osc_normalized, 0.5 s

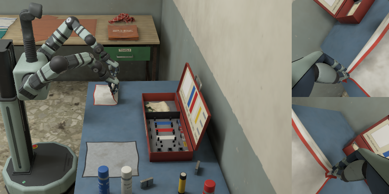R 537 -118 83, -1 1 -100, 99 11 -1, 0, tips 14 34 105, 18 41 105, 2 40 105, -11 38 102. L 540 90 84, 1 -1 -100, -99 17 -1, 0, tips 14 -34 105, 17 -45 106, 4 -41 105, -10 -38 102. Base. Camera 546 -1924 1132, 9 85 -52, 100 -9 3

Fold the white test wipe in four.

[-0.169, 0.003, -0.136, 0.008, 0.026, 0.002, 1.00, 0.000, 0.000, 0.000, 0.000, 0.000, 0.000, 0.000, 0.000, 0.000, 0.000, 0.000, 0.000, -0.165, 0.002, -0.133, 0.001, 0.034, -0.001, 1.00, 0.000, 0.000, 0.000, 0.000, 0.000, 0.000, 0.000, 0.000, 0.000, 0.000, 0.000, 0.000, 0.000, 0.000, 0.000]
